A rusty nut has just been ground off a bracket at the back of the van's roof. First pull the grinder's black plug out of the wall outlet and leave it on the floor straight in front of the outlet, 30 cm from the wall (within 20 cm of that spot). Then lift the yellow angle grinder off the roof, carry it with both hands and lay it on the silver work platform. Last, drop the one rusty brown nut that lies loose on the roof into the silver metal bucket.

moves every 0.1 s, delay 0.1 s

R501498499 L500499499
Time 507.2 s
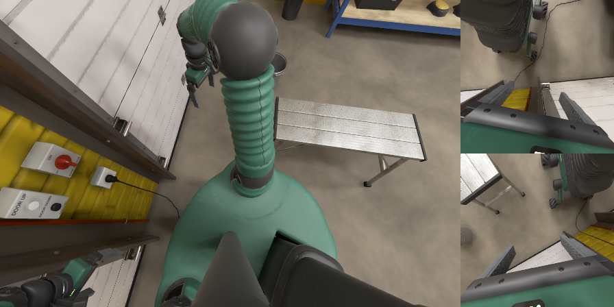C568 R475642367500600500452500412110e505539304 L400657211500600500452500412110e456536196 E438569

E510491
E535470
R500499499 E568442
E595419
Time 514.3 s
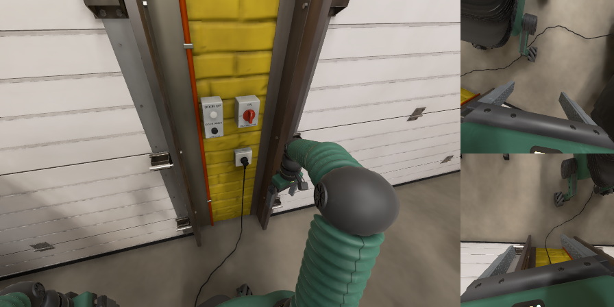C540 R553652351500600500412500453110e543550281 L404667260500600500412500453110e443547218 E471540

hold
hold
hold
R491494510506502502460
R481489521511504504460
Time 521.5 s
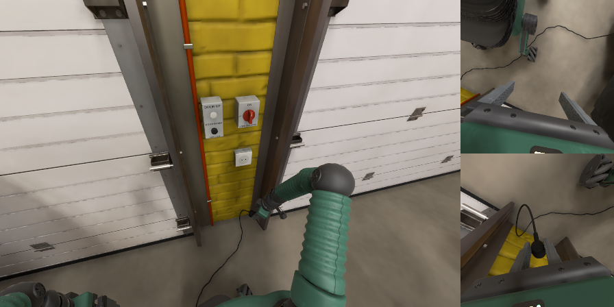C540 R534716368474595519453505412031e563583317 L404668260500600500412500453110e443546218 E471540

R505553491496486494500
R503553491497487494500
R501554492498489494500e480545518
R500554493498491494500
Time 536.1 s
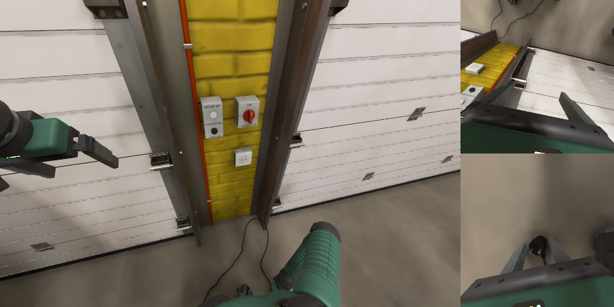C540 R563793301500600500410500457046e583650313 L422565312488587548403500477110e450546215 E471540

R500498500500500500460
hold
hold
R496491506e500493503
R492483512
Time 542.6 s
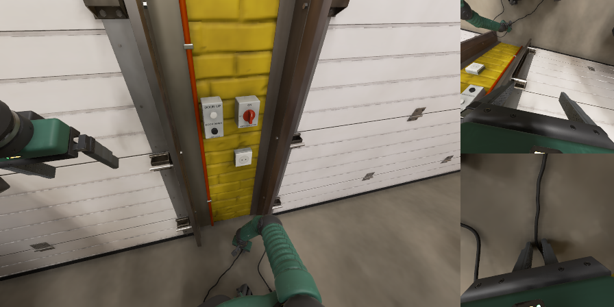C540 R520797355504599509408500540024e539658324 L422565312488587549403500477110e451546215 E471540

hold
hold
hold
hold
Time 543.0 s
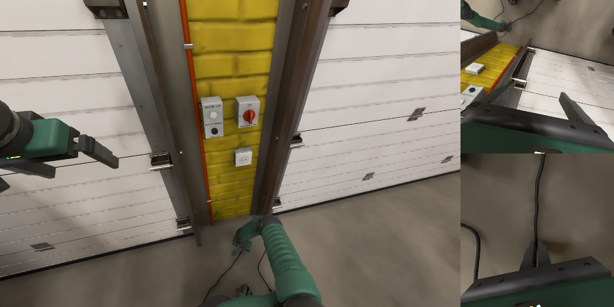C540 R520797356504599509408500540006e539658324 L422565312488587549403500477110e451546215 E471540

hold
R494495505501500500500
R488493511502499500500
R484493515503498501500
R483495515505497501500
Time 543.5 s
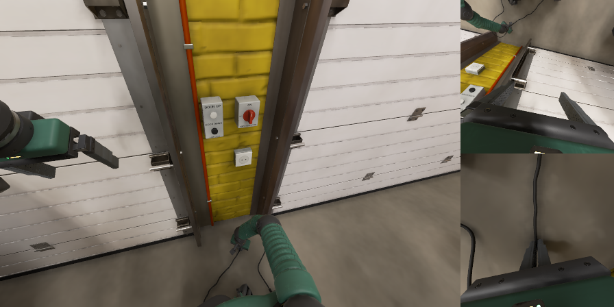C540 R515795359504599511408499538006e537658324 L422565312488587548403500477110e451546215 E471540

R482496516507497501500
R482497517508496501500
R482498517507496501500
R483498516507496502500
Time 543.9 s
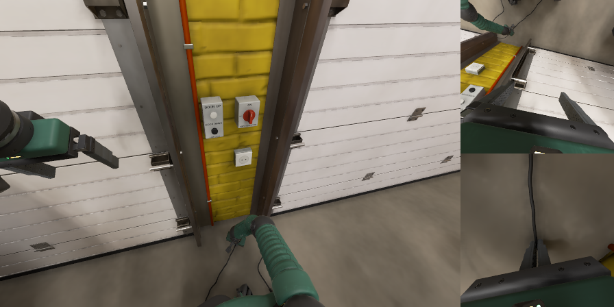C540 R508795366502598521406494533006e530659323 L422565312488587548403500477110e451546215 E471540

R483498516508496502500
R483498516508496501500
R485498514507496501500
R488498512505497501500
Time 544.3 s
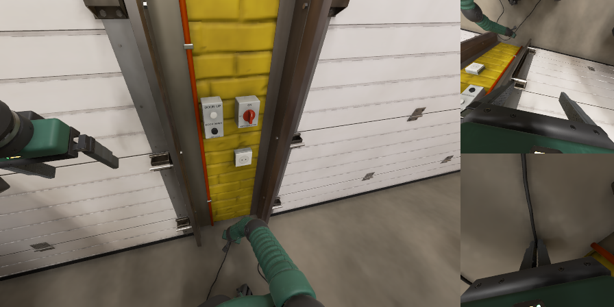C540 R501795372498595531404490527006e525661321 L422565312488587548403500477110e451546215 E471540

R493499507503498501500
hold
R500498501501500500500
hold
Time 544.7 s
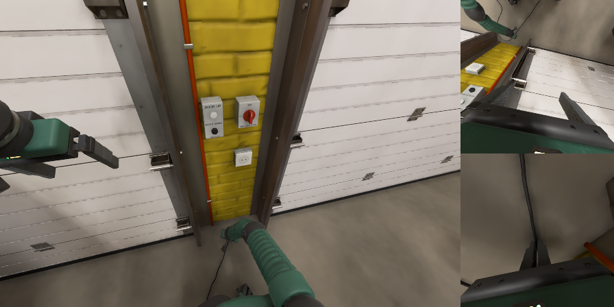C540 R500795374497594533404488525006e524662320 L422565312488587549403500477110e451546215 E471540

hold
R500498499
hold
hold
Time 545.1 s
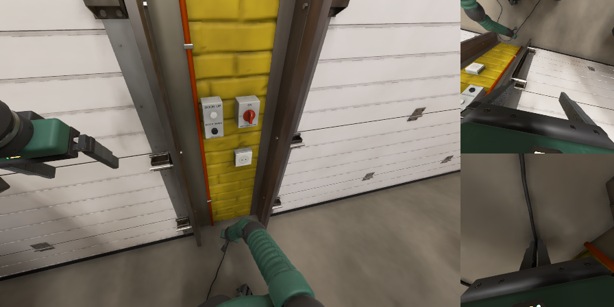C540 R500795374497594533404488525006e523662320 L422565312488587549403500477110e451546215 E471540

hold
R491497499501499501500
R483496498501497502500
R478495497501497503500
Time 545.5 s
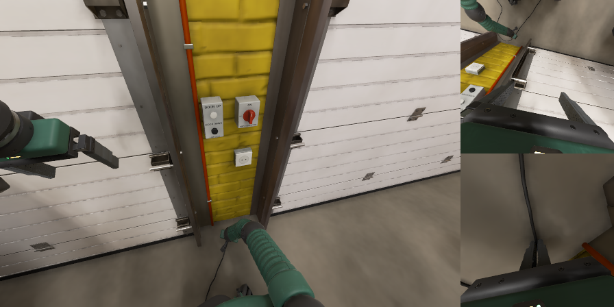C540 R497794374496594534404487524006e523662320 L422565312488587549403500477110e451546215 E471540

R478495498501497504500
R477495497501496504500
R477495497501496504500
R477495497502496503500
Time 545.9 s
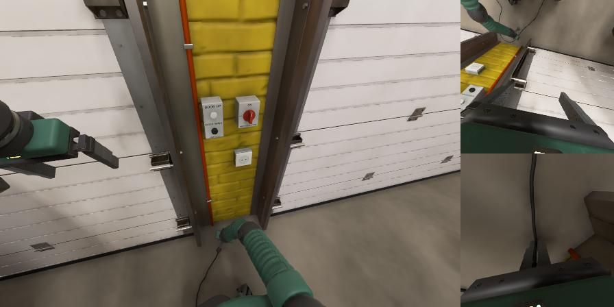C540 R487793373489593535403482518006e519661319 L422565312488587549403500477110e451546215 E471540

R477495498502497503500
R477495498501497504500
R478495497501496504500
R481495498501496503500
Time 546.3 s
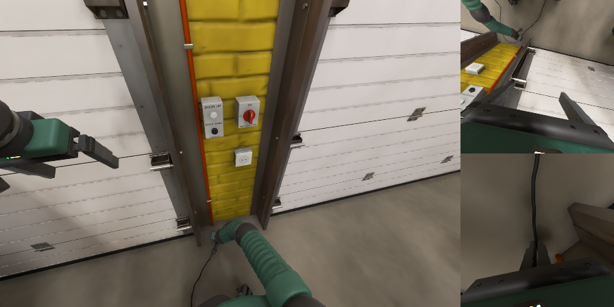C540 R477792372483592536404477513006e516662318 L422565312488587549403500477110e451546215 E471540

R485496498501498502500
R491497499501499502500
hold
hold
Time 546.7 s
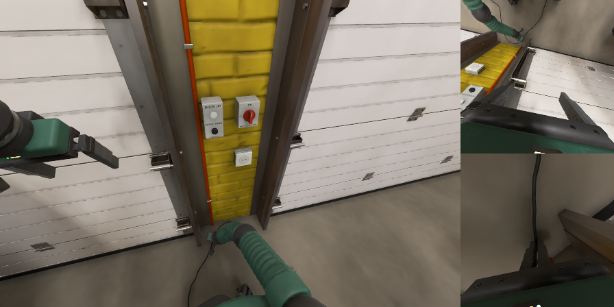C540 R473791372480591536404474511006e515662317 L422565312488587549403500477110e451546215 E471540

hold
hold
hold
hold
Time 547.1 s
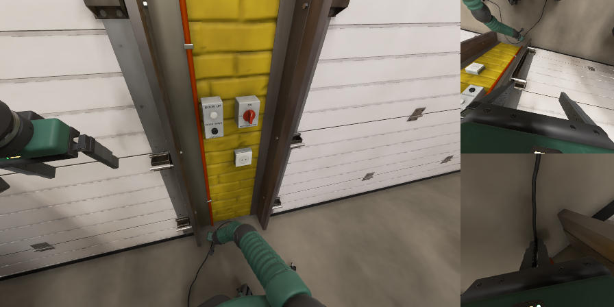C540 R473791372480591536404474511006e515662317 L422565312488587549403500477110e451546215 E471540

R500498500500500499516
hold
R500498500
hold
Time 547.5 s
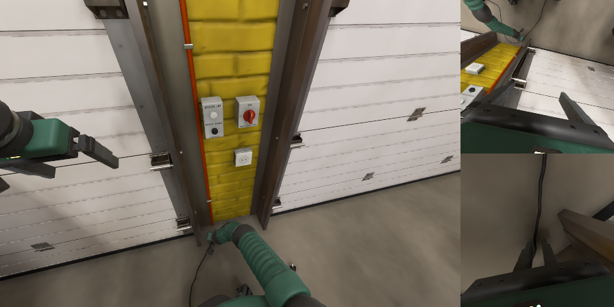C540 R473791372480591536404475511022e514662317 L422565312488587549403500477110e451546215 E471540

R501498499
R505490495
R509478490
R514469487500499500500
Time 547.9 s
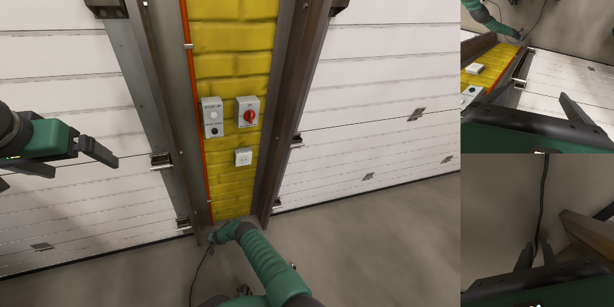C540 R475789370481591536404475511022e516660319 L422565312488587549403500477110e451546215 E471540

R524467484499497499500
R535470482498495498540
R544476482497493496500
R549482482496492495500
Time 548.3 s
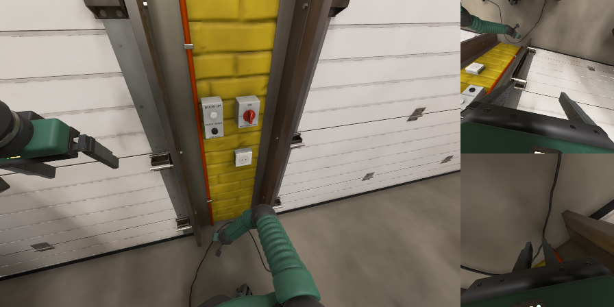C540 R485776364480592534403477506032e532646328 L422565312488587549403500477110e451546215 E471540

R551486483495491495500
R552488484495490495500
R553489485496490494500
R553489485496490494500
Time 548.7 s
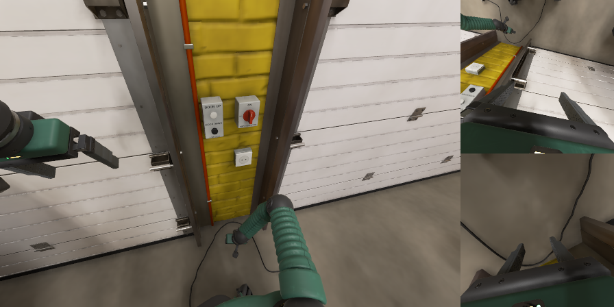C540 R509770356483595526401485492062e548633331 L422565312488587549403500477110e451546215 E471540

R553490485495490494500
R553491486495490494500
R553491486496490494500
R553491486496490494500
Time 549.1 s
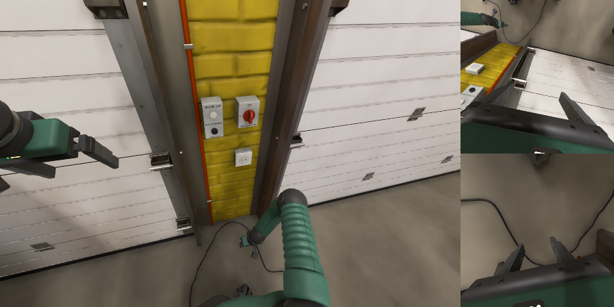C540 R530767350488598518403492479062e557624330 L422565312488587548403500477110e451546215 E471540

R552491486496490494500
R550491486496491494500
R546491487496492495500
R540492489497493495500
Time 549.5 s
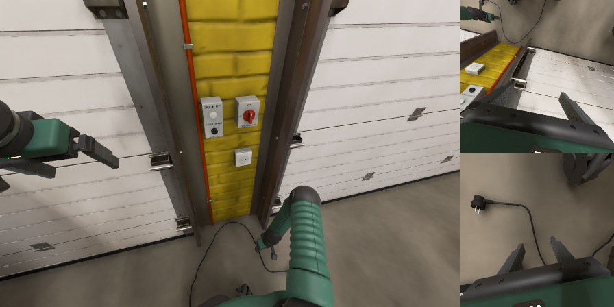C540 R549764345493599512406497467062e562620329 L422565312488587548403500477110e450546215 E471540

R533493491497494496500
R523495494498496497500
R511497497
R503498499500499499500
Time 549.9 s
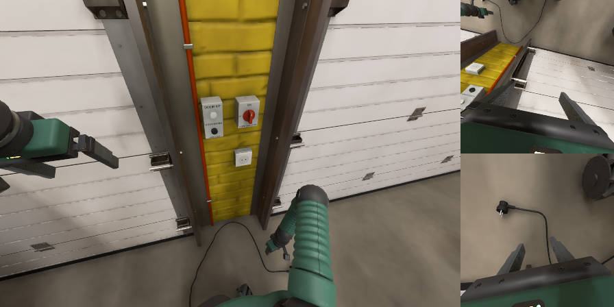C540 R561762342496600508408500460062e567616327 L422565312488587549403500477110e450546215 E471540

hold
hold
R515507494499505500496
R531516488498509500500
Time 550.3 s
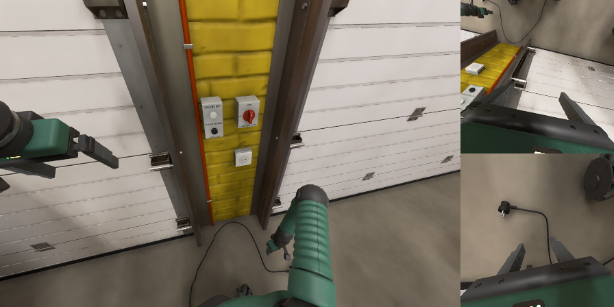C540 R561762342497600508408500460062e566616327 L422565312488587549403500477110e450546215 E471540

R542522484497512499500
R546523483497513499500
R547523483497513499500
R543521483497512499500
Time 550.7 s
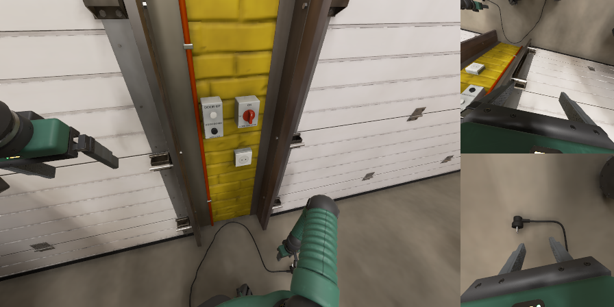C540 R581774334499600503402499479058e579628321 L422565312488587549403500477110e450546215 E471540

R535517486497510499500
R527512489498507499500
R515506494499504499500
R506501498
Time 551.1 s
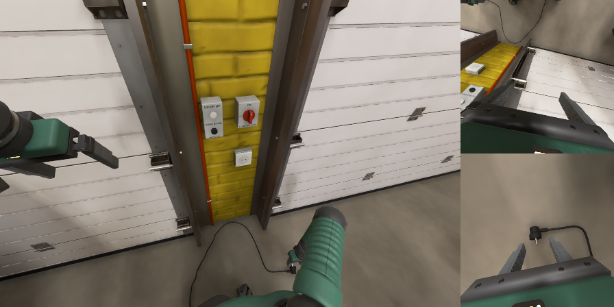C540 R592780329500600500401500489058e583634318 L422565312488587549403500477110e450546215 E471540

hold
hold
hold
R500509500500503500494
R500519500500506500500
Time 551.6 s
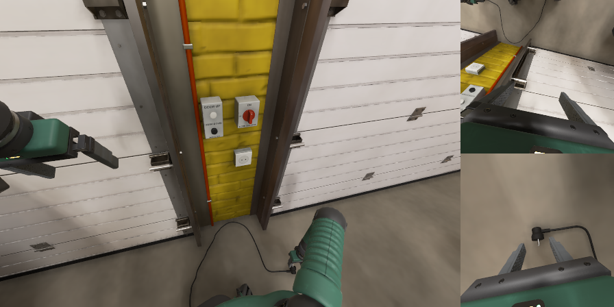C540 R593780330500600500400500491058e583636318 L422565312488587549403500477110e450546215 E471540

R499524499501507500500
R500521500501507500500
R500517499501506500500
R500513500500504499500
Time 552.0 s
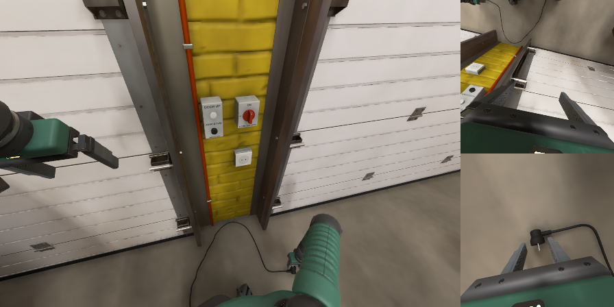C540 R593790330500600500400500500052e582646316 L422565312488587549403500477110e450546215 E471540

R500507500
hold
R500498500501500500500
R500498500501500500460
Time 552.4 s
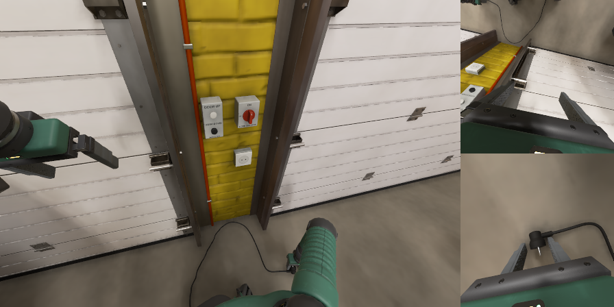C540 R593793329500600500400500503052e580649315 L422565312488587548403500477110e450546215 E471540

R500498500500500500460
R500498500500500500460
R500498500500500500464
hold
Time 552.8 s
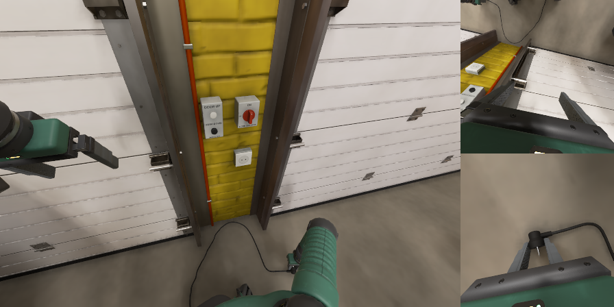C540 R593793329500600500400500503035e581649315 L422565312488587548403500477110e450546215 E471540

hold
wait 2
R488496504500498500500
R477494508500496500500
R470495511500493500500
